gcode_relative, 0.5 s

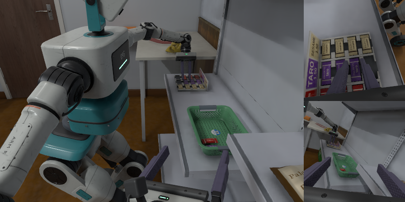R 399 -338 250, 30 95 -7, 92 -27 27, 128. L 387 581 44, 9 -52 -85, -99 -16 0, 32. Base. Camera 364 -694 589, -14 86 -50, 99 16 -1

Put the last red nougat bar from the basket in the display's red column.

T2 G91 G1 X17.6 Y-97.5 Z34.1 A1.0 B0.3 C15.8 S32.1
